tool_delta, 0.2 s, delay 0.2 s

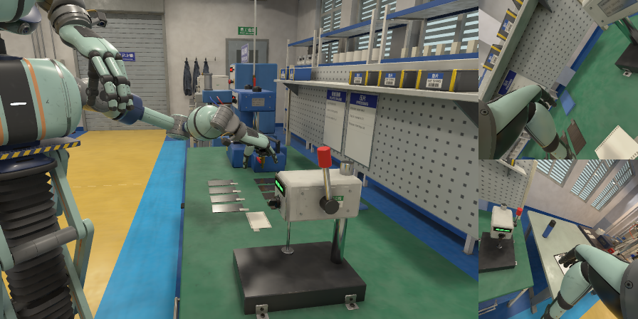R -243 52 561, 0 100 0, 81 0 -59, 96, tips 15 -12 123, 21 106 124, 4 106 125, -13 107 122. L 76 300 1006, 14 91 39, -99 17 -5, 65, tips 15 8 124, 15 -101 125, 6 -44 74, -10 -40 66. Camera 538, 0 27 96, 100 -1 0

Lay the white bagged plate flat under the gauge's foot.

R500500500 L549508576490519497477t500484493i500518491m500500501r500500500
